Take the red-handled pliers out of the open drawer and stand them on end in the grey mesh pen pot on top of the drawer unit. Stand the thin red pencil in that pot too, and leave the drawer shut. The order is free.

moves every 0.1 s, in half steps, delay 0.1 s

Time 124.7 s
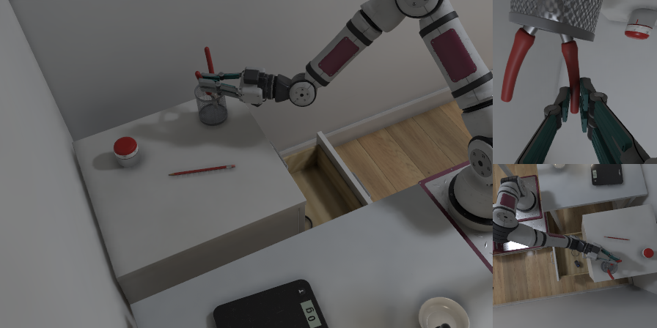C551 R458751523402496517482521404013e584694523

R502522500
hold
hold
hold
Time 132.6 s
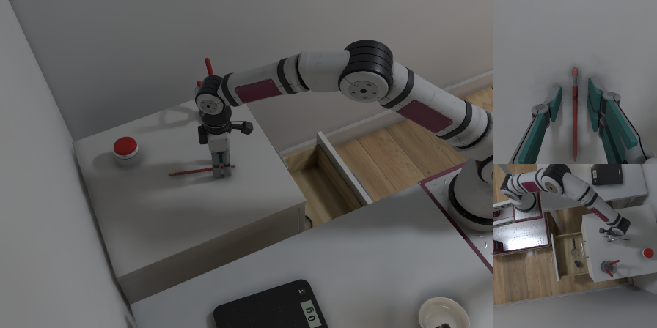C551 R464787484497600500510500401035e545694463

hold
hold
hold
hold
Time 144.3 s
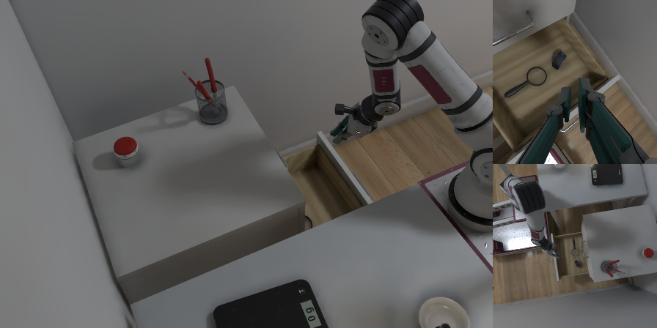C551 R549825534459587526523483596011e561688493

R554586514495492495496
R556584514492490498500e496590581
R560584515489488501500
R563582514489488503500
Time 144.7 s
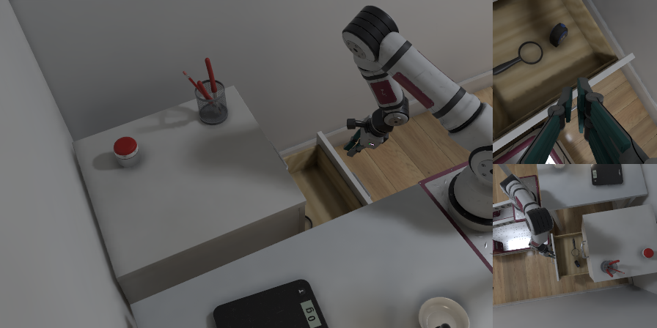C551 R560845537462590520517486598007e555708509

R565578512486486505500
R565574510484486506500
R550576504488490507500
R519576499493494504500
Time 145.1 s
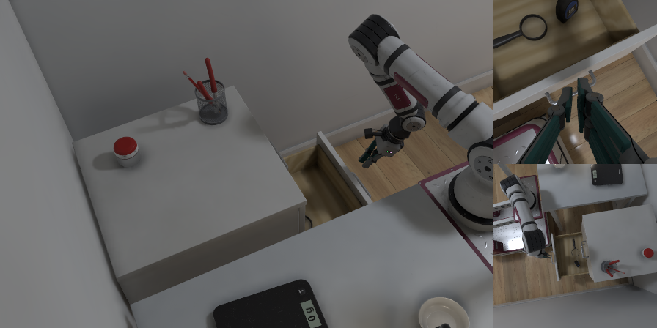C551 R574863540457590506507497600007e563729528

R497566495
R491552494500500500500
R493532494
R497512497
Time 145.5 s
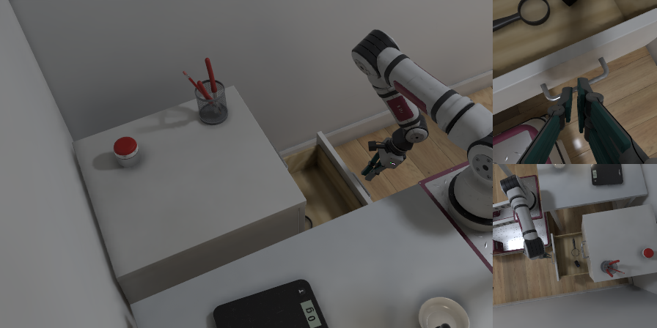C551 R575879539455589502504500600007e566745533

hold
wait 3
R500496500
hold
R498498500
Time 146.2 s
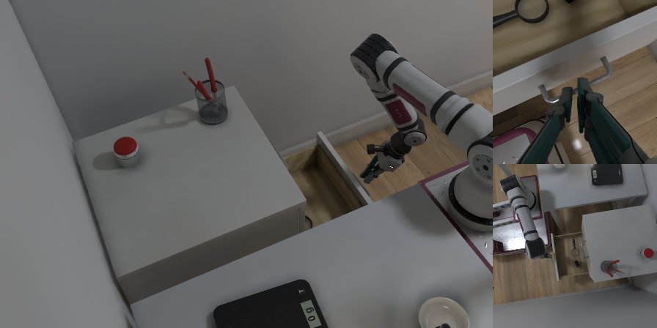C551 R575881539455589502504500600007e565746533

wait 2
R502496500
R500496500
R491496496
R478496490
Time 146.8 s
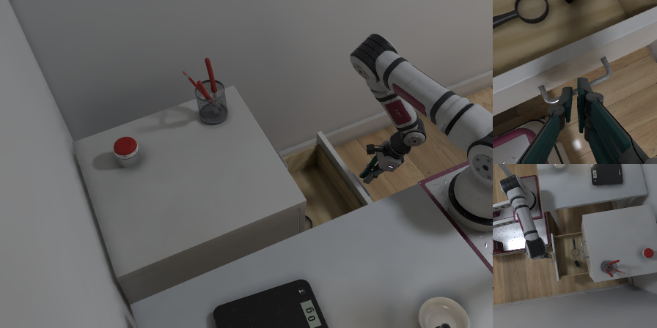C551 R574881539455589502504500600007e565746532

R472496487
R470496486500500502500
R461498482499498504500
R444498476500496508500
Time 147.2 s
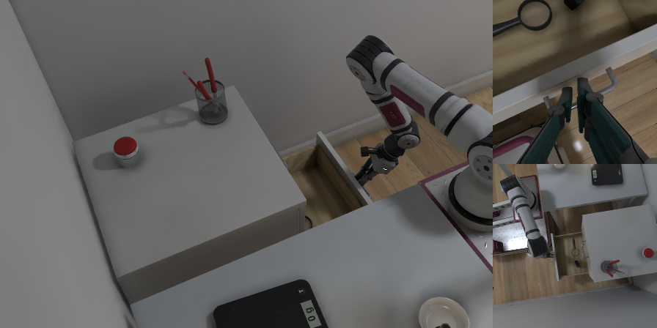C551 R569881537455589502504500600007e562746530

R429500470500494510500
R419500467499492512500
R412500464499492514500
R412500464499492514500
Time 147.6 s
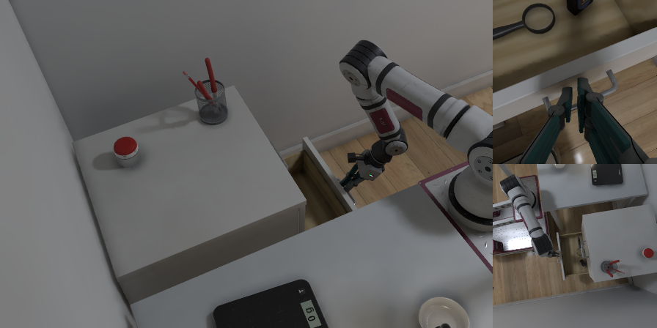C551 R555881531449586500500501600007e557746525

R412498464499492514500
R412498464498494516500
R412498464498494516500
R414498464500494515500
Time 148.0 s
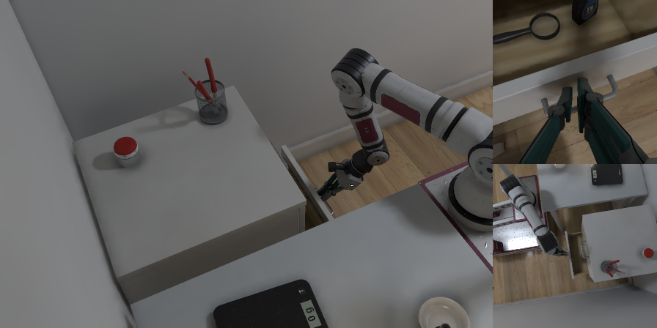C551 R535882523440580496495502600007e551748520

R414498464500494515500
R414498464500492515500
R424498467499494512500
R435498471499496512500
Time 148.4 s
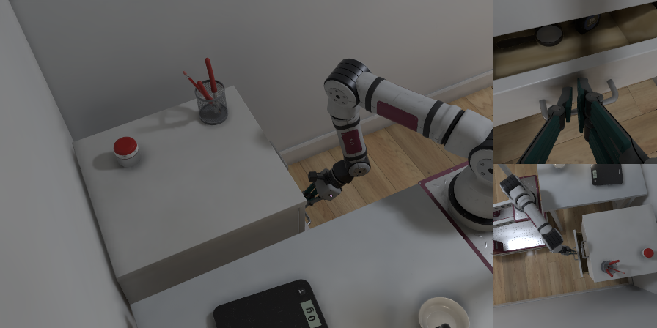C551 R516883516432573492490501599006e546751514

R451498480500496508500
R465496485500496506500
R480496491
R487496495
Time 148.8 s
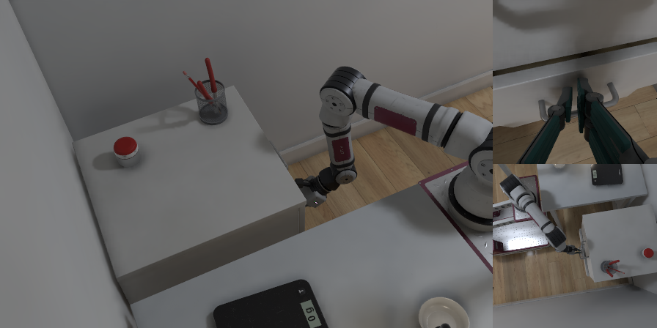C551 R505883511428569490487500599007e544753511

R493496496
R495496497
R495496497
hold
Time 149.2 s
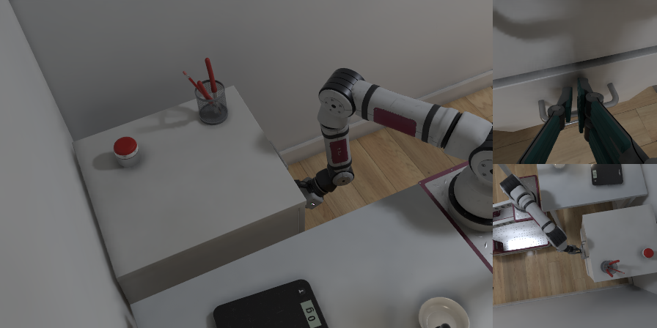C551 R503883510428568490486500599007e543754510

R497496497
hold
R497496497
hold
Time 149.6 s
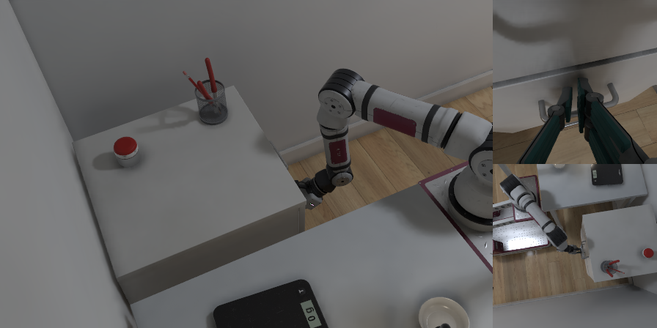C551 R502883510428568490487500599007e543754510

R497496497
hold
R497496497
R496496499
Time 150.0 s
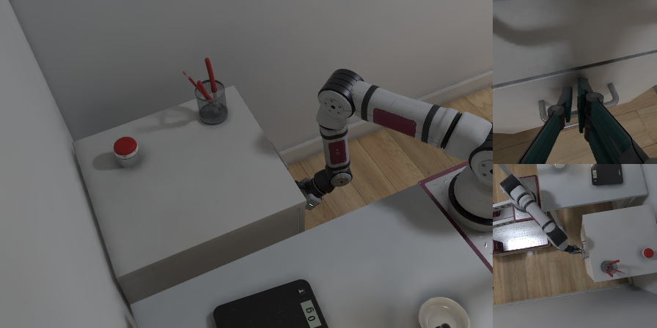C551 R501883509428568490487500599007e543754509

R496496499
R497496497
R495496497
R493496496
hold
R491496496
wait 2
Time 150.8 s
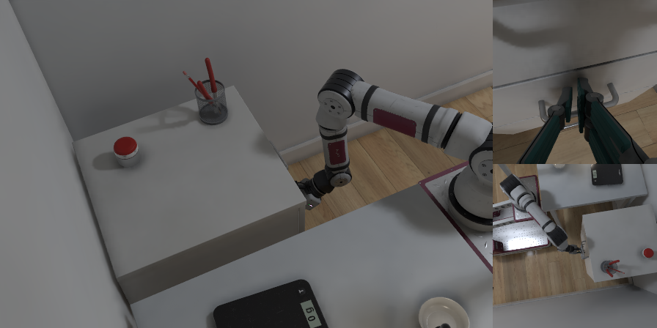C551 R501883509428569490487500599007e542753509

R511490505500500500510
R533484515500500498540
R561474528502500490540
R573464531502498482540
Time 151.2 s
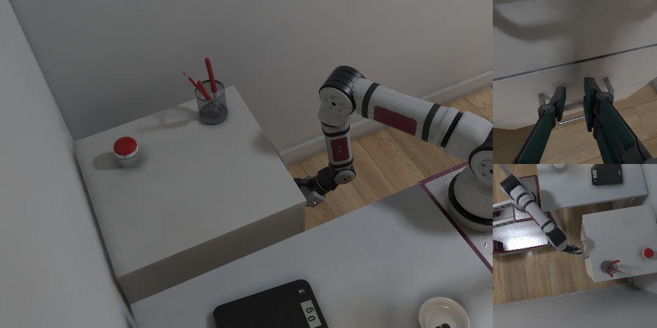C551 R506881511429570491487500599036e543752510

R577460532504498476537
R575458531502500474540
R558466525501500478500
R541476518502500484500
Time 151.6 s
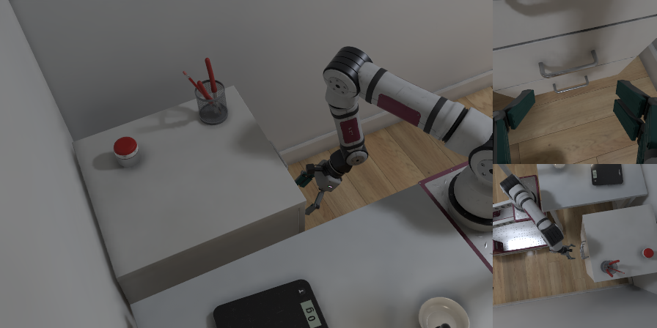C551 R521873518442581492487500599102e546738512

R522486510
hold
R502496500
hold
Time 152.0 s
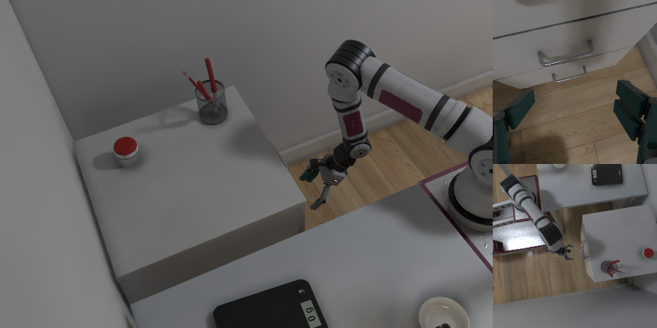C551 R525871519446584492487500599102e547733512

hold
hold
hold
hold
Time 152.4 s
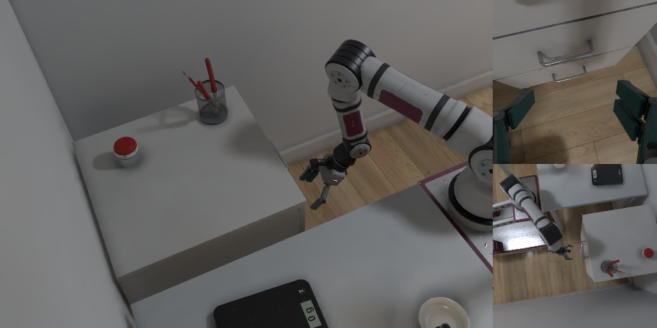C551 R525871519446584492487500599102e547733512

hold
hold
hold
hold
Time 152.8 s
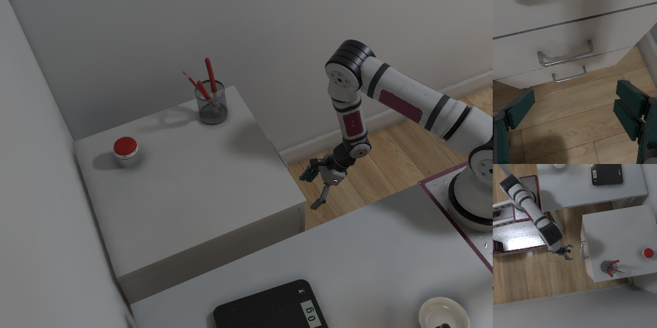C551 R525871519446584492487500599102e547733512

done
